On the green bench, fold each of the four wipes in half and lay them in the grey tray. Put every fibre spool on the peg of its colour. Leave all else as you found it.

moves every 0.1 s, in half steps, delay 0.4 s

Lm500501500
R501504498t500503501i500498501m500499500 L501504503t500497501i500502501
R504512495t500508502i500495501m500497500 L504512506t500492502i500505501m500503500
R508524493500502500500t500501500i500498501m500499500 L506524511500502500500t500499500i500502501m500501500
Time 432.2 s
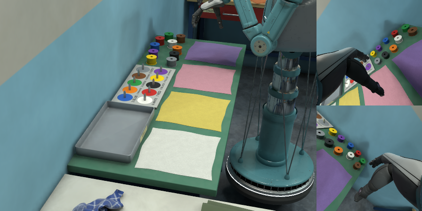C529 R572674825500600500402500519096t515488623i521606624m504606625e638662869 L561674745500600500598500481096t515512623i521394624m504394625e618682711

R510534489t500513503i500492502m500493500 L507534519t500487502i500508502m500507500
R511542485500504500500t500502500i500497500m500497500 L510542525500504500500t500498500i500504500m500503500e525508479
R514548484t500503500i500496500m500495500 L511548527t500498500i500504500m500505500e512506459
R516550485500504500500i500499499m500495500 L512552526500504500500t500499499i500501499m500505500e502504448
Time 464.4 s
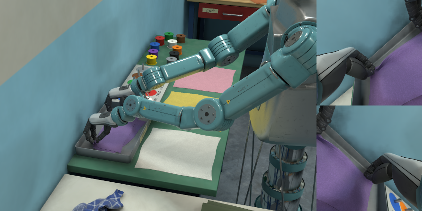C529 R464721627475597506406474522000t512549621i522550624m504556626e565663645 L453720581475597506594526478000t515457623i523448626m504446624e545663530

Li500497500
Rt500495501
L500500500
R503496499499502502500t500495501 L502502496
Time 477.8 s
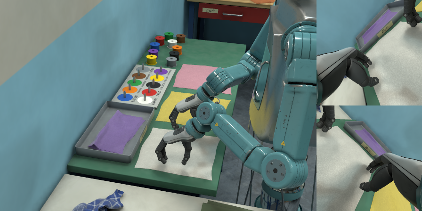C529 R531719599500600500402500522046t515516625i521577626m505577625e596680654 L520719552499600500597501477047t515484624i522422625m505423626e586677486

hold
L500500500
R500506500 L500506500
R500512500 L500512500
R500512500 L502512501
R500510500 L502512501
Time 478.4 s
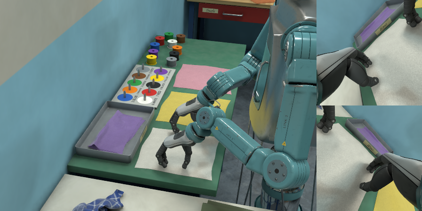C529 R531722599500600500402500522046t515516625i521577626m505577625e598680654 L520722552500600500597500477047t515484624i522422625m505423626e587677487

R500512500
R500510500 L503510499m500499500
R500508500t501501499m500501500 Li499500500
hold
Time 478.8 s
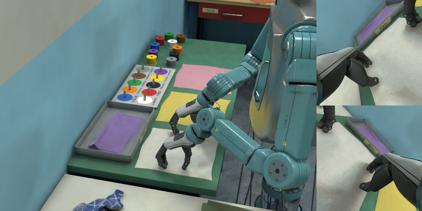C529 R531723599500600500402500522046t515516625i521577625m504577625e598680654 L520723552499600500597501477046t515484624i522422625m504423625e588677487

R502506501i500501500 L501508498
L501508498m500499501
Rt501501500m499501501 Lt501499501
R500506500
Lm500498501
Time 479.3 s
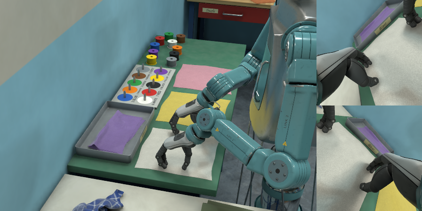C529 R531723599500600500402500522046t515516624i521577625m504577625e598680654 L520723552499600501597501477047t514484624i521422625m504423625e588677487

Rt502501501 Lt502500500
Rt501503501i500498500m500498501 Lt501497500i500503500m500502500
Rt501505500i500495500m500496500 Lt501495500i501505500m500505500
Rm500495500
Rt501505500i500495500m500495500 Li500505500m500505500
Rt500505500i500495500m500499500 L503508499t500499500i500505500m500500499
Rt500505500i500495500 Li500505500
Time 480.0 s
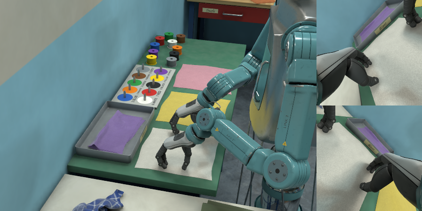C529 R531723599499600500402499522046t515516624i521577625m504577625e598680654 L520723552500600501597500477046t515484625i521423625m504423625e588677487

Ri500495500 Li500505500
Rt500506500i500495500 Li500505500m500499501
Ri500495500m500499500 Li500506500
Rt500501500i500495500 Li500507500
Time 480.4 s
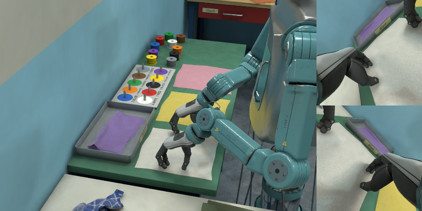C529 R531723599499600500402499522040t515518625i521571625m504576626e598680654 L520723552500600501597500477042t515484625i521429625m504424625e588677487

Ri500495500 Lt501493499i500505499m500501500
Ri500495500m500499500 L503510499t501486498i499509497m500504499
Ri500495500 Lt502481496i499513495m500507498
Ri500495500 Lt501483496i499513496
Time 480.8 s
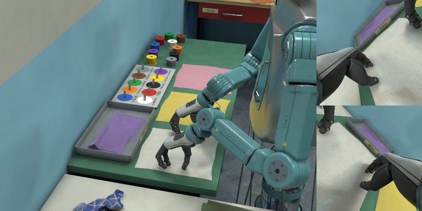C529 R531723599500600500402500522036t515519625i521564625m504577625e598680654 L520723552500600501597501477041t514484625i521432626m504423625e588677487

Ri500494500 L501508498m500506499
Ri500493500 Lt500494499i500503500m500505500
Ri500493499 Lt500497500i500503500m500506500
R500500500500500500500t501510498i500494497m500497499 L500500500500500500500t499510504i501493504m500497502
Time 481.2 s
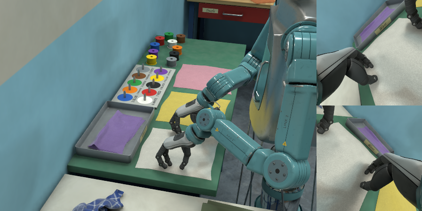C529 R531723599500600499402500522034t515519625i521558626m504577625e598680654 L520723552500600501597501477026t515475624i521441624m504426625e588677487

Rt501517497i499490496m501495499 Lt499506503i501496503m500497501
Rt502521495i499491495m501493498 Lt499502503i501499502
Ri499493497m500495499 Lt500498501i500503501
Rt501509498i500495498m500496500 Lt500496500i500504500
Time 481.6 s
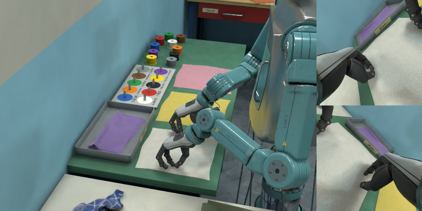C529 R530723599499600499402499522032t515519625i521554627m504576625e598680654 L520723552499600501597501477008t516461621i520448622m504429624e588677487

Ri500494498m500497500 Lt500495500i500506500
Ri499494498m500497500 Lt500494500i500507499
Rt499496502i500505502m500501501 Lt500496499i500507498
Rt499499502m500498501 Lt501493498i499505498m500503500
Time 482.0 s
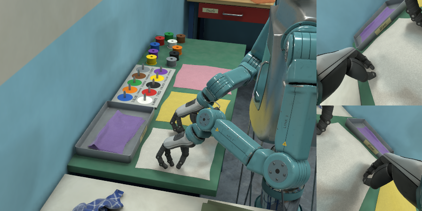C529 R531723599499600499402500522007t516535622i520545623m504570624e598680654 L520723552499600501597501477016t515466625i521445626m504427625e588677487

Rt500501501m500497501 Lt501486495i499507497m500506499
Rt500504501 Lt502480493i499508496m500507498
Rt500504500m500496500 Lm500505499
Rt500504500m500496500
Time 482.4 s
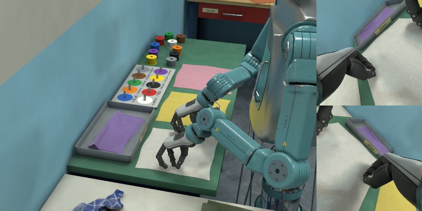C529 R531723599499600499402500522006t515535623i520546624m504567624e598680654 L520723552499600501597501477010t515464625i521452625m504426625e588677487

Rt500505500m500496500 Li498508496m500502500
R500498500t500497500i500508500m500497500 L498498499t502507501i499491500m500508501
R500490500m500498500 L498492499t502509502i500488502
R500488500502500501500t500494500i500508500m500501500 L500488500497500501500t503512501i500486501m500502501
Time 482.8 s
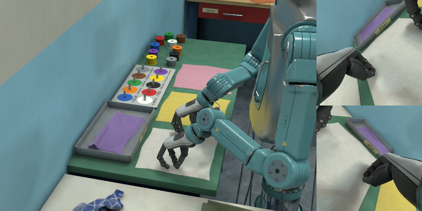C529 R531723599499600499402500522005t515537624i521550625m504563625e598680654 L520723552499600501597501477002t513461624i522455624m504433624e588677487

R499490497508500502500t500491500i500510500m500507500 L502490501494500504500t501512500i500486500m500493500
R499494497510500502500t500487500i500514500m500512500 L501492503491498505500t500513500i500485500m500486501
R501498498506500501500t500484500i500517500m500516500 Lt499515500i500483500m500483500
R500498500t500482500i500517500m500517500 L499496502t500517500i500483500m500483500
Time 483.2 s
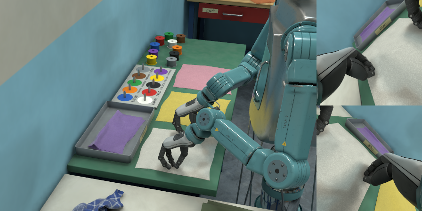C529 R531722599499600499402500522006t515537624i521556625m504559625e598680654 L520723552499600501597501477005t515463624i521447625m504440625e587677487

Rt500484500i500515500m500515500 L500498500t500514500i500487500m500487500
R500500500 L500500500
R500502500 L500502500
L500504500
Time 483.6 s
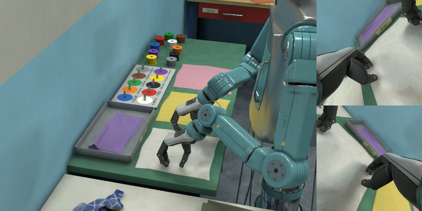C529 R530720599498600504402497522033t515523624i521571625m504571625e597680652 L520721552497600496598502478037t515479625i521427626m504427626e587678488

R500504500
L500502500
R500502500 L500502500
R500502500 L500502500
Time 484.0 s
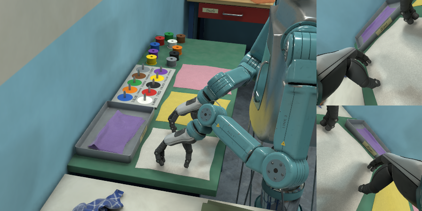C529 R530720599498600505402497522062t515509624i521585625m504585625e597680652 L520721552497600496598502478062t515492625i521415626m504415626e587678489

R500504500 L500502500
L500504500
R500502500
R500502500
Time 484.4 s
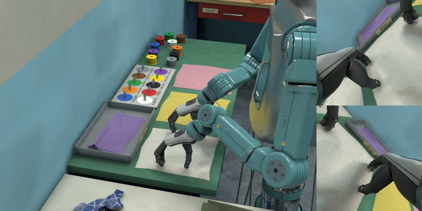C529 R530721599498600505402497522063t515508624i521586625m504586625e597680652 L520721552497600496598502478063t515493625i521414626m504414626e587678489

L500502500
R500502500
hold
hold
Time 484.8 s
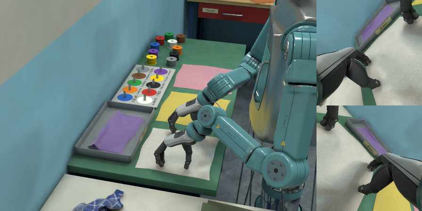C529 R530721599498600505402497522063t515508624i521586625m504586625e597681652 L520722552497600496598502478063t515493625i521414626m504414626e588678489

hold
R500504500 L500504500
R500510500 L500510500
R500514500 L500514500
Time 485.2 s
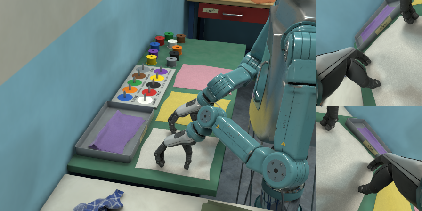C529 R530722599498600505402497522063t515508624i521586625m504586625e597681652 L520722552497600496598502478063t515493625i521414626m504414626e588678489

R499514502 L500514500
R501514503 L501516498
Rt501501500 L502514496t501499500
R501512503 L502510496
R501510503
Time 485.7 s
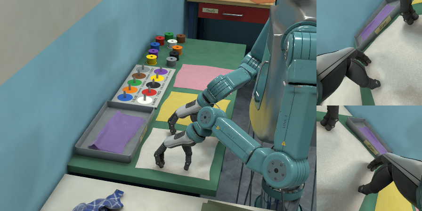C529 R530723599498600504402497522064t514507624i521586625m504586625e597681652 L520723552497600496598502478064t515493625i521414626m504414626e588678489

R501508503 L501508498t501499500
Rt502501501 Lt502498500
Li500500499
hold
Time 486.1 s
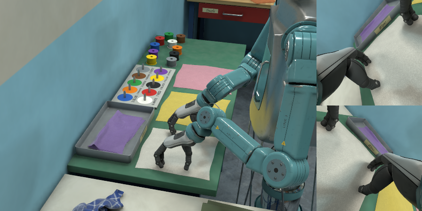C529 R530723599499600504402498522064t514507624i521586625m504586625e597681652 L520723552498600496598502478064t514493624i521414626m504414625e587678489

hold
Rt502502500
Li500500501
Lt502498501
hold
L501510498500500500500
R501508503501502498500 L501510498501500498500m500501499
Li500499499
Rt502501500 L501508498t501495500i500503500m500502500
R500508500 Lt501490499i500506500m500503500
Lt501488499i500508500m500504500
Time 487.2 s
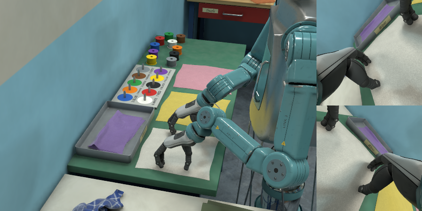C529 R530723599499600504402499522063t515508624i521586625m504586625e597681652 L520723552498600496598501478064t515492625i521414626m504413625e587678489

Lt501491500i500506500
Li500506500m500503500
Lt501496500i500504500
Rt503501501
Ri499500500m499500501 Lt500497500i500502500
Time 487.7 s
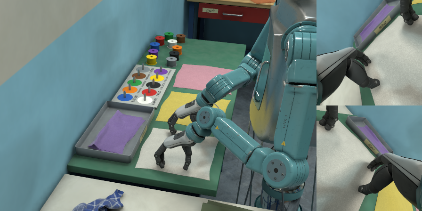C529 R530723599500600504403499522063t515508624i521586625m504586625e597681651 L520723552498600496598501478058t515489624i521415625m504417625e587678489

Rt501506500i500494500m500495500 L498510499498500499500t501494500i500504500m500502500
R500510500501500498500t500504500 Lt501488499i500508500m500504500
Ri500495500m500495500 Lt501481498i500512499m500505500
Rt501500500i500495500m500495500 L501510498499500497500t501482497i499513498m500505499
R502510501i500495500m500495500 Lt501485497i499514498m500506499
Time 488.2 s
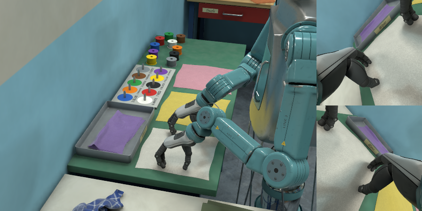C529 R530723599500600504403500522063t515508625i521586625m504585625e597681651 L520723552498600496598501478054t515488624i521418625m504419625e587678489

Rt501500500i500495500m500495500 Lt501490498i500514498m500507499
Ri500495500m500495500 Li500512499m500506500
Rm500495500 Lt500494499i500510499m500505500
Ri501500500m500495500 Lt500495499i500508499m500505500
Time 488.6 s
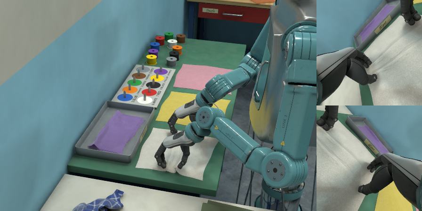C529 R530723599501600504403500523059t514507624i521582625m504580625e597681651 L519723552498600496598501478033t516472623i521423625m504425624e587678489

Rm500495500 Lt500495499i500508498m500506499
Rm500495500 Li500508498
Rm500494500 Lt500496500m500505500
R504512500t501507500i500496500m500498499 L504508497i500505499m500505500
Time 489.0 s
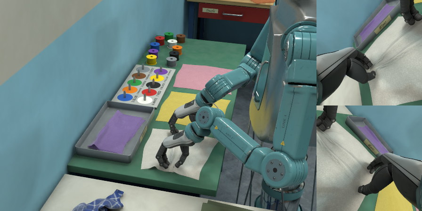C529 R530723599500600504403499522057t514506624i521581625m504574625e597681651 L519723552498600496598501478016t517464621i521433624m504431624e587678489

Rt501514500i499492500m500495499 Lt499496499
Rt501521499i499488499m500494498 Lt499496499i500505500m500505500
R504512502m500494499 Lt500495499i499506499
Rt502519498i500487499m500494499 Lm500505500
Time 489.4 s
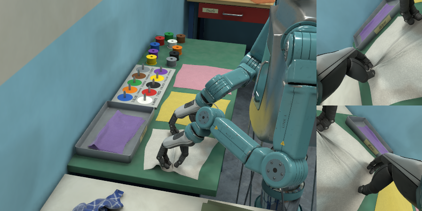C529 R530723599500600504403499522056t515506624i522581625m504573626e597681651 L519724552499600496598501478008t517460621i521439623m504435624e587678489

Rt502518497i500489498m500494499 L504510497t500494498i500507498m500505499
Rt502518497i500490498m500494499 Lt500494498i500508498
Rt502514497i500490498m500494499
Rt501511498i500491499m500495500 Lt500493498m500504499
